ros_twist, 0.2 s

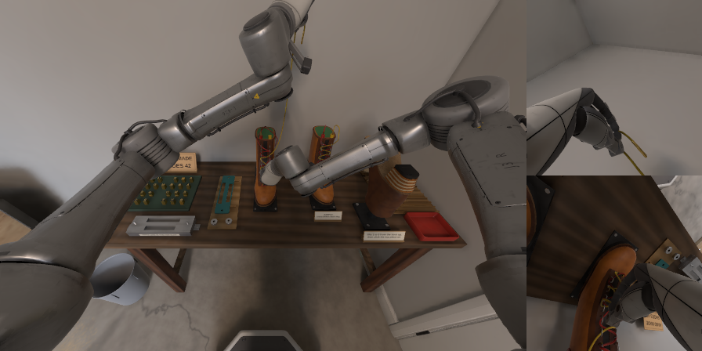R 696 -27 159, 96 12 -27, -29 39 -87, 0, tips 19 46 123, 19 60 125, 7 49 67, -11 47 60. L 743 -100 622, 96 -18 -23, -13 42 -90, 0, tips 17 -39 126, 21 -52 122, 7 -49 67, -12 -47 60. Base. Head 0 42. Camera 141 0 616, 74 0 -67, 0 -100 0

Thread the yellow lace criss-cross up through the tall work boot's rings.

right_twist: {linear: {x: 0.027, y: -0.005, z: 0.033}, angular: {x: 0.00, y: -0.18, z: 0.00}}
right_gripper: {position: 0.000}
right_thumb: {thumb_x: 0.000, thumb_y: 0.000, thumb_z: 0.000}
right_index: {index_x: 0.000, index_y: 0.000, index_z: 0.000}
right_middle: {middle_x: 0.000, middle_y: 0.000, middle_z: 0.000}
right_ring: {ring_x: 0.000, ring_y: 0.000, ring_z: 0.000}
left_twist: {linear: {x: -0.001, y: -0.004, z: 0.022}, angular: {x: 0.00, y: 0.00, z: 0.00}}
left_gripper: {position: 0.000}
left_thumb: {thumb_x: 0.000, thumb_y: 0.000, thumb_z: 0.000}
left_index: {index_x: 0.000, index_y: 0.000, index_z: 0.000}
left_middle: {middle_x: 0.000, middle_y: 0.000, middle_z: 0.000}
left_ring: {ring_x: 0.000, ring_y: 0.000, ring_z: 0.000}
cmd_vel: {linear: {x: 0.000, y: 0.000}, angular: {z: 0.00}}
head: {pan: 0.00, tilt: 0.00}
